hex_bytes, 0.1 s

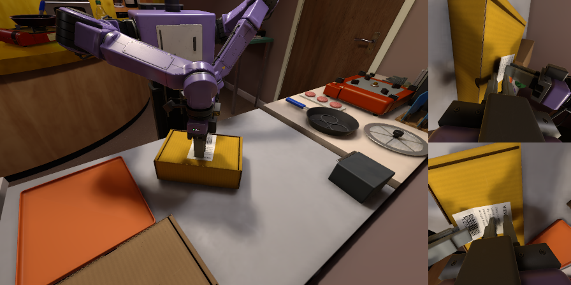R -27 375 438, 0 100 0, -12 0 -99, 18. L -20 367 515, -10 53 -84, -6 -85 -53, 13. Base. Camera 467, 2 62 79, 100 -4 0

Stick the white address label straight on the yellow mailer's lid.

800800800800800800CCF8028047BF800800800DBC800800800
